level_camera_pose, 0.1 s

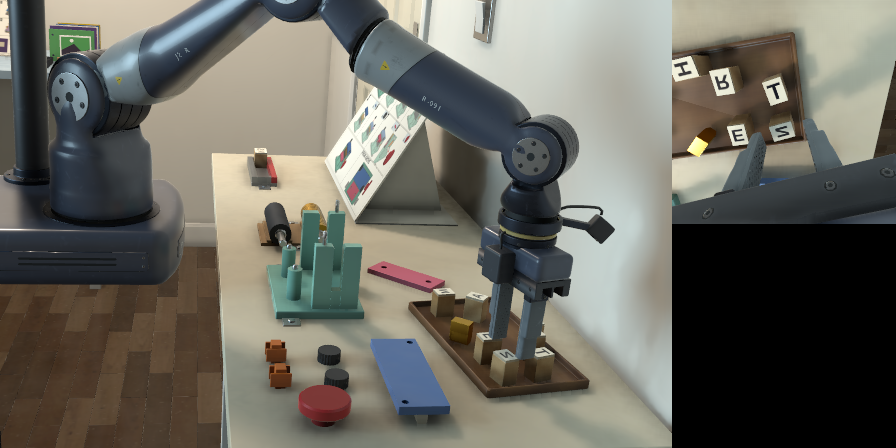R 234 428 907, 0 100 0, 42 0 -91, 43. Base. Camera 490, 2 32 95, 100 -7 0
R559607477500600500542500409043 B500500500

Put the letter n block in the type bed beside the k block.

R558607477
